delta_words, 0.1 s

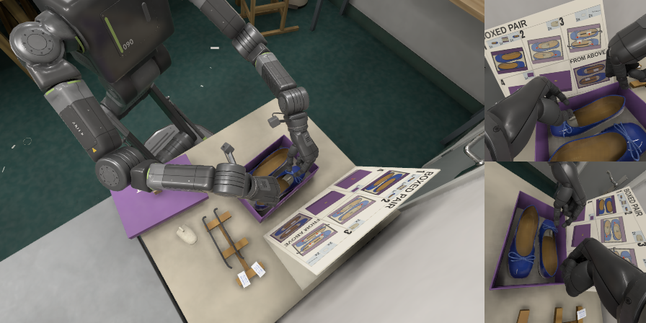R 68 778 245, -4 100 -7, 97 6 25, 0, tips 21 44 80, 17 48 125, 6 43 75, -10 40 66, -22 39 60. L 174 791 332, -22 91 -35, -69 11 72, 2, tips 15 -34 125, 16 -59 126, 6 -43 71, -10 -41 61, -22 -40 55. Base. Camera 902, 1 91 42, 100 -1 0

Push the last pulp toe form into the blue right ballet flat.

R up 3 tipaway 0t500501500i500500500m500500500r500500500l500500500 L up 15 cw 1 open 1t500500500i500500500m500500502r500500502l501502503 B500500500
